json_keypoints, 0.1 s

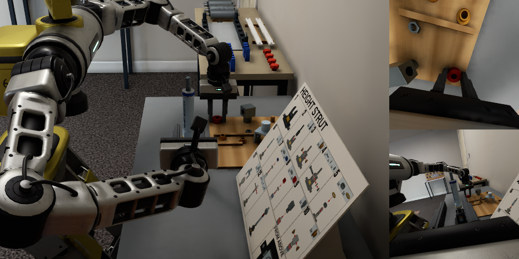R 321 -152 205, 1 100 0, 100 -1 0, 37. L 416 275 23, 0 0 -100, -100 1 0, 31. Base. Camera 308 -1038 669, 3 89 -46, 100 -3 0
{"right": {"points": [319.0, -271.8, 204.7, 292.1, -151.4, 204.8, 349.4, -152.2, 205.0]}, "left": {"points": [416.7, 275.3, 142.9, 391.1, 275.8, 23.0, 441.7, 275.2, 22.8]}, "base": [0.0, 0.0, 0.000]}

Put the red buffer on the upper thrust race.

{"left": {"points": [416.7, 275.4, 148.9, 406.4, 275.6, 28.9, 426.4, 275.4, 28.9]}}
